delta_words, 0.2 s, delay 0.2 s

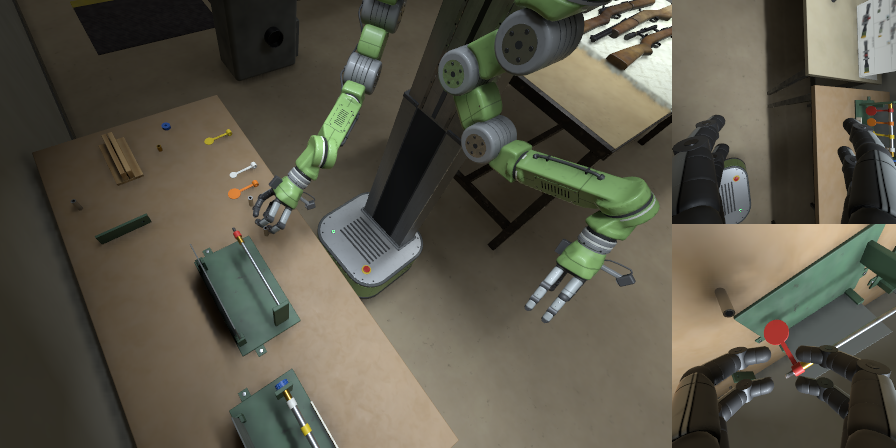R -106 826 471, -59 61 -53, 28 -46 -84, 23, tips 18 -20 131, 18 19 130, -18 20 131, -18 -19 130. L 560 688 241, -17 86 -48, -78 -41 -46, 126, tips 18 74 147, 18 -74 147, -18 -74 147, -18 74 147. Base. Camera 948, 10 86 50, 99 -12 0

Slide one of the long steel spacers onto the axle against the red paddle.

R right 4 up 6 away 5 tipnear 14 cw 12 tipright 17 open 1t500499500i500501500m500500500r500499500 L right 0 tipaway 0 B500500500
